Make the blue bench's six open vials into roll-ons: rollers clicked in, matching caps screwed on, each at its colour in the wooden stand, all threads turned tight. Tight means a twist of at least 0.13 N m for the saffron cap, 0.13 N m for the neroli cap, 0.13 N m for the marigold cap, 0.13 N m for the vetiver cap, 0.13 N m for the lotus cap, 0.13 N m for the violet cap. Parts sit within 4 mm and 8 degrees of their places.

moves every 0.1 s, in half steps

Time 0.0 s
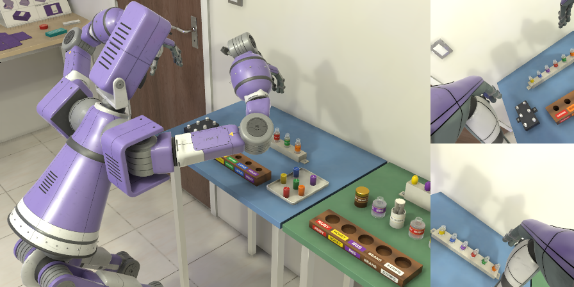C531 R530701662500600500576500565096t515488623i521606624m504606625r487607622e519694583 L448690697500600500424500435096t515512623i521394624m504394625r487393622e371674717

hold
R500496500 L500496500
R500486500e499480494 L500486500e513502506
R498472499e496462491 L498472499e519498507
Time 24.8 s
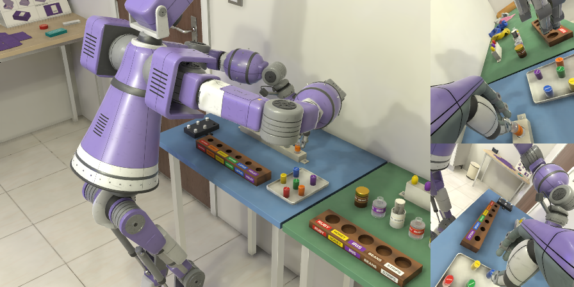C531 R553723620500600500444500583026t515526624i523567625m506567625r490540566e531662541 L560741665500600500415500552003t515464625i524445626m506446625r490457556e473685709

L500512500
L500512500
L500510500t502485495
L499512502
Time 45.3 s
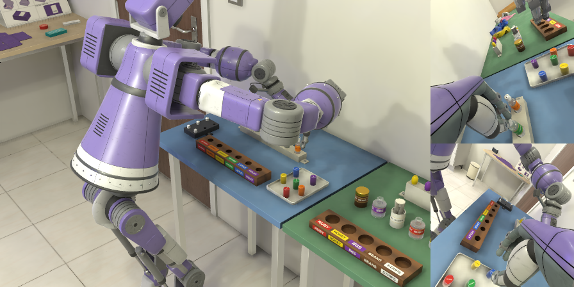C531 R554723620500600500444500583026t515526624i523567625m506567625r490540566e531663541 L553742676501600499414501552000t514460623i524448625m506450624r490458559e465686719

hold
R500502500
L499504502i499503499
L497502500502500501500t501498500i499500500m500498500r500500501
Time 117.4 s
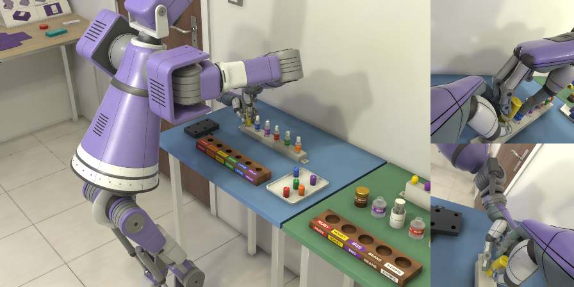C531 R520745715501600500481500598020t515530624i523563624m506566626r490543556e543663627 L520754717525553419404501471014t515467625i523439626m507437626r490457556e417705731

R503498505500448500500
R500500503500444500500e498560493
R500500500500432500500i500501501r500499502e488590495
R501500498500422500500t500499500m500499500r500499505e474592513
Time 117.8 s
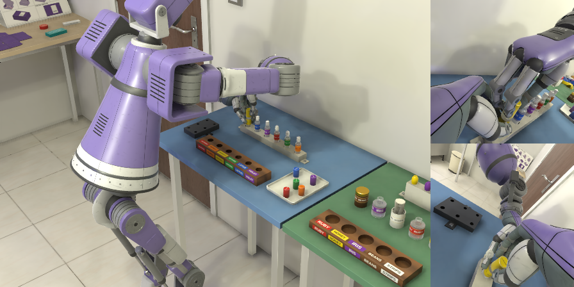C531 R520744715501600500442500581020t515530624i524564625m506566626r490543557e542673627 L520754717525553419404501471014t516467625i523439626m507437626r490457556e417705731

R501500498500418500500i500502501r500499505
R497502500500420500500r500499505
R499498502500438500500r500499505
R499500502500466500500r500499504
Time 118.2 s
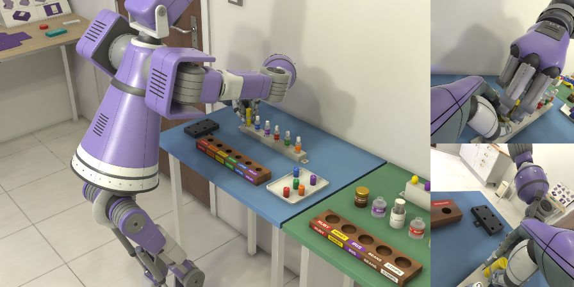C531 R520744715500600500410500544021t515529624i524565625m506565626r490541563e534681636 L520754717525553419404501471014t516467625i523439626m507437626r490457556e417705731

Rr500499503
Rr500499502
Lt501487496i499507497m499506498
R503500500t500504501i500495500m501494500
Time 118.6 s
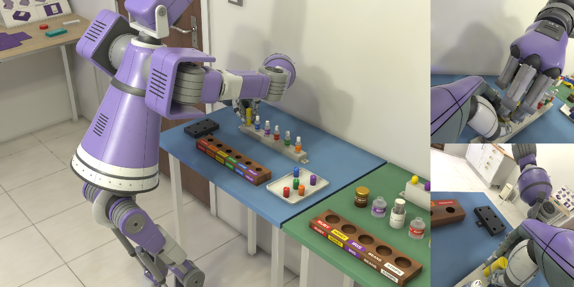C531 R520744716500600500409500542021t515529624i524565625m506565626r490540566e533681638 L520754717525553419404501471014t515467625i523439625m506437626r490457556e417705731

R504500498
R504500498t500505500i500495500
Rt501504498i500499499m500497498
R503500500t501512496i499496498m499494496r500500498
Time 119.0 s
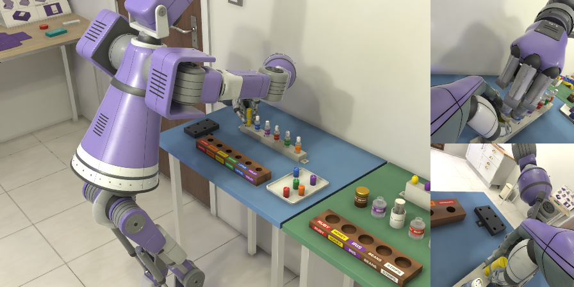C531 R521744715500600500410500543015t515531624i524561625m507562626r490540566e533681638 L520754717525553419404501471014t515466625i523438625m506437626r490457556e417705731

Rt502518494i499492497m499490495r500500497
R500500500500510500500t502520493i498491497m499489495
R498500499500532500500t501515495i499493498m500491496r500500497
R498500499500558497500m500490496r500500497
